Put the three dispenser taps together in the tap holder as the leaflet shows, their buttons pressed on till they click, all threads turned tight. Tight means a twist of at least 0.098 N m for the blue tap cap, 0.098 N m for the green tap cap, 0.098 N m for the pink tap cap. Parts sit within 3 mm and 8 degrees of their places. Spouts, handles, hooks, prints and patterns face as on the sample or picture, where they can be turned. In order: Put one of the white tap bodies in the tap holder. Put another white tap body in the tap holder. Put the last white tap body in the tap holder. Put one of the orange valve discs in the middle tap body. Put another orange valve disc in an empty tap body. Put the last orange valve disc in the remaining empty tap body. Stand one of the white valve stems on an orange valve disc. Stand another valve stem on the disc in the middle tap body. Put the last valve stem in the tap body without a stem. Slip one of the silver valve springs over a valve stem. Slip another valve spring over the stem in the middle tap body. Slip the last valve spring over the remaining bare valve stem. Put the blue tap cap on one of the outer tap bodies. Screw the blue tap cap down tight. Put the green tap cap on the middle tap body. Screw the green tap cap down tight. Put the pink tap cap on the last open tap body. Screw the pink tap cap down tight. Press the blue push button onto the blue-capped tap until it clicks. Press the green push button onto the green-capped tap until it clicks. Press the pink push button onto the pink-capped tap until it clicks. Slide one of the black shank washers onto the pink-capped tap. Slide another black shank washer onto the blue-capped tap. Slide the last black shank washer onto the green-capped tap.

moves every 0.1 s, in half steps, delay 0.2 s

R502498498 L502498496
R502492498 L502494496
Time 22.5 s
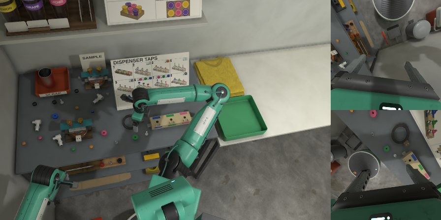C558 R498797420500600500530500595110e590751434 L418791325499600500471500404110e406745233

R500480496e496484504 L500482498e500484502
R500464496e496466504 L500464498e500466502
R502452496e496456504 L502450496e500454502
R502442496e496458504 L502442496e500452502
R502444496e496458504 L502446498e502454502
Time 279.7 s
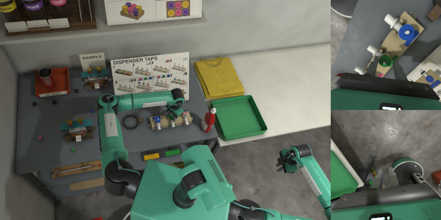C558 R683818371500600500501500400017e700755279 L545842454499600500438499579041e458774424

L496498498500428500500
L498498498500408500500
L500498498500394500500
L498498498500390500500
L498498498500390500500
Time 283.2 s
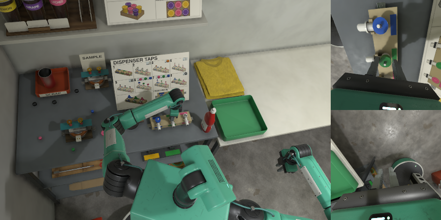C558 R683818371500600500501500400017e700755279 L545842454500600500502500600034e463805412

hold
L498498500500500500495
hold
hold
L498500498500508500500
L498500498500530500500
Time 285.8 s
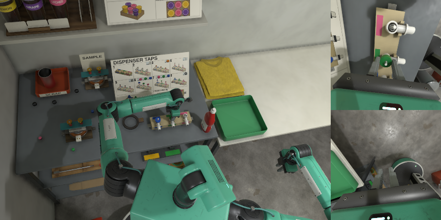C558 R683818371500600500501500400017e700755279 L545843454500600500501500400033e457784421

L498502498500596500500
L496502498500596498500
L496502498500596498500
L496502498500596500500
L498502498500596500500
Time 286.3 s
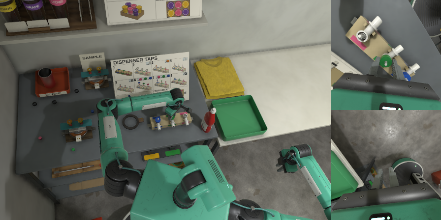C558 R683818371500600500501500400017e700755279 L545843454500600500425500434033e457780422

L498502498500596500500
L498504498500594500500
L496502500500594500500
L496502500500596500500
L496502498500596500500
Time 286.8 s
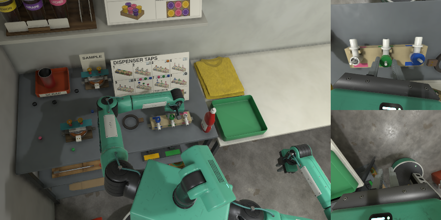C558 R683818371500600500501500400017e700755279 L545843454499600500401499514033e458777423

L496502498500590500500
L496502498500574500500
L496502498500554500500
L496502498500528500500
hold
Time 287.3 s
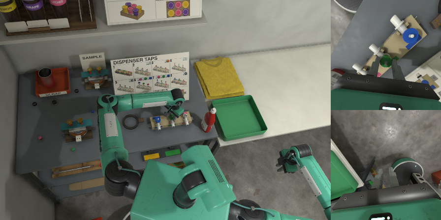C558 R683818371500600500501500400017e700755279 L545843454499600500435499576033e458774424

hold
L498498500500500500500
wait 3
L498498498500500500510
L498498498500500500508
hold
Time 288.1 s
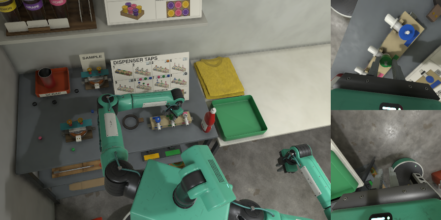C558 R683818371500600500501500400017e700755279 L545843454499600500438499579033e458774424

L496500498500482500500
L496500498500458500500
L496500498500432500500
L498498500500410500500
L498498500500396500500
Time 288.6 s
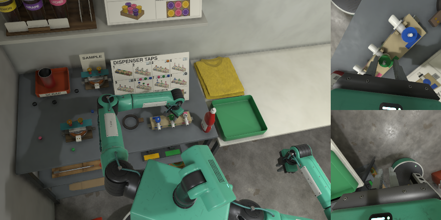C558 R683818371500600500501500400017e700755279 L545843454499600500424499565041e458775424

L498498498500390500500
L496498498500390500500
L496500498500390500500
L498498500500390500500
L498498498500390500500
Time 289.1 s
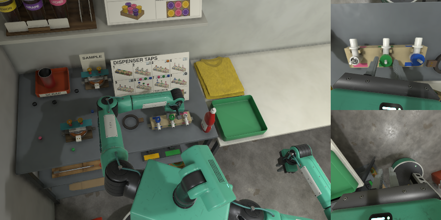C558 R683818371500600500501500400017e700755279 L545843454499600499403499476041e457779423

L498498498500390500500
L498500498500390502500
L498498500500390500500
L498500498500390500500
L498498500500390500500
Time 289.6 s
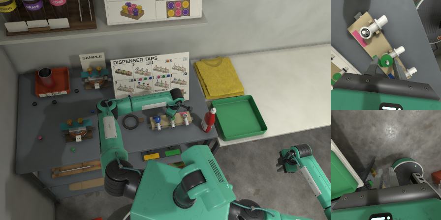C558 R683818371500600500501500400017e700755279 L545843454500600499467499406041e457783421

L498498500500390500500
L498498500500390500500
L498498498500390502500
L498498498500390502500
L498498498500392500500
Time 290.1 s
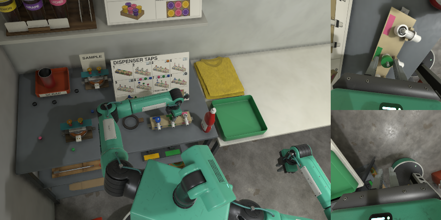C558 R683818371500600500501500400017e700755279 L545843454501600500561499421041e458788420

L498498498500392500500e509530489
L498500498500390500500
L498500500500390500500
L498498500500390500500
L496498500500390502500
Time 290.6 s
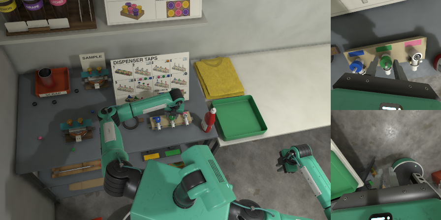C558 R683818371500600500501500400017e700755279 L545843454500600500600500508041e459795417

L498498498500390502500
L498500498500390500500
L498498500500390500496
L496498500500404500500
L498498498500426500500
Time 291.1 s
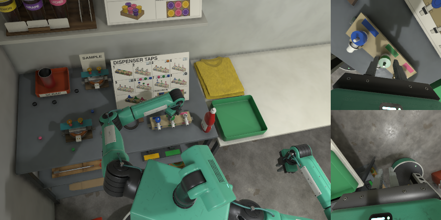C558 R683818371500600500501500400017e700755279 L545843454500600501548500588041e462801414

L498500498500454500500
L498498500500480500500
hold
L496498498500500500497
hold
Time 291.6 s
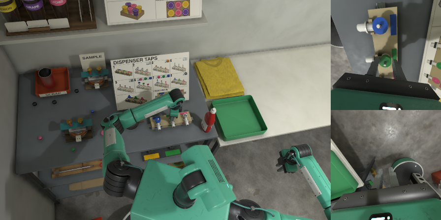C558 R683818371500600500501500400017e700755279 L545843454500600500502500600037e463804412

hold
L498500498500500500495
hold
L498500500500500500495
hold
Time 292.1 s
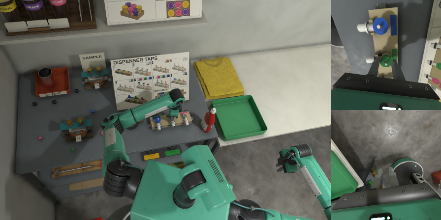C558 R683818371500600500501500400017e700755279 L545843454499600500502500600033e463804412

hold
hold
L498500498500516500500
L498500498500540500500
L498502498500564498500
L496502500500582498500
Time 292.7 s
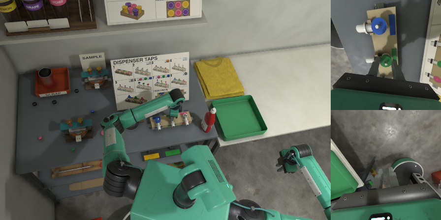C558 R683818371500600500501500400017e700755279 L545843454499600500515500599033e463803413

L496502500500592500500
L496502500500596500500
L498502498500596500500
L496502498500596500500
L496502498500596500500
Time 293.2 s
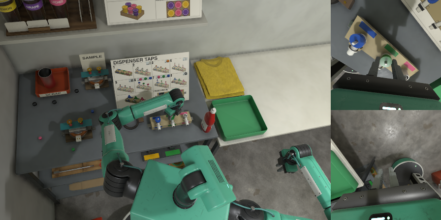C558 R683818371500600500501500400017e700755279 L545843454500600500581500558033e460797416

L496502498500596498500
L498502498500596498500
L498502500500596500500
L498502500500596500500
L496502498500596498500
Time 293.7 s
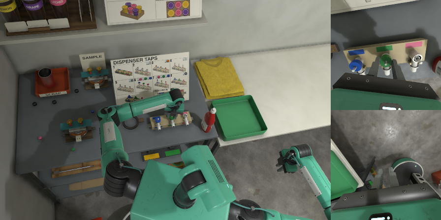C558 R683818371500600500501500400017e700755279 L545843454500600500597500476033e459791418

L496502498500596498500
L498502498500596500500
L498502498500596500500
L498502498500596498500
L498502500500596498500
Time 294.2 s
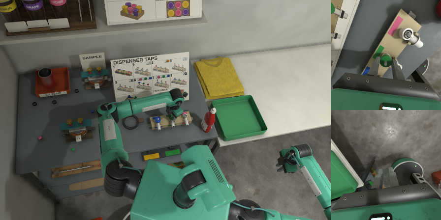C558 R683818371500600500501500400017e700755279 L545843454500600500545500411033e458786420

L498502500500596500500
L498502498500596500500
L498500498500596498500
L498502498500596498500
L498502498500596500500
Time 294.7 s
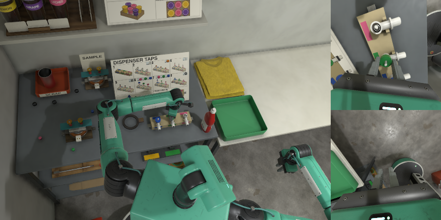C558 R683818371500600500501500400017e700755279 L545843454500600500461500408033e457782422

L498502498500596500500
L498502498500596500500
L498502498500596500500
L498502498500596500500
L496502500500594498500
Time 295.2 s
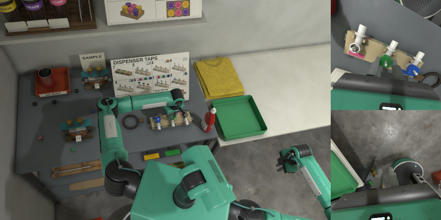C558 R683818371500600500501500400017e700755279 L545843454499600500404499471033e458778423

L496502500500596498500
L496502498500596500500
L498502498500594500500
L498502498500584500500
L498502498500568500500
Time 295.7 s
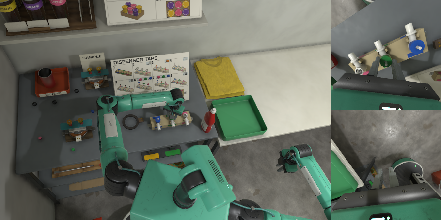C558 R683818371500600500501500400017e700755279 L545843454499600500415499553033e458775424

L496502498500542500500
L496500498500518500500
hold
hold
L498500498500498500510
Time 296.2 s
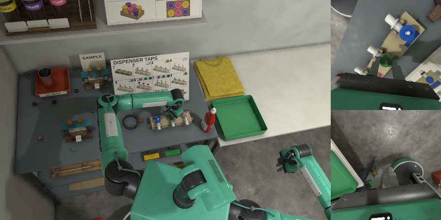C558 R683818371500600500501500400017e700755279 L545843454499600500438499578033e458774424

L498500498500498500508
L498500500
hold
L498498498500494500500
L498498498500474500500
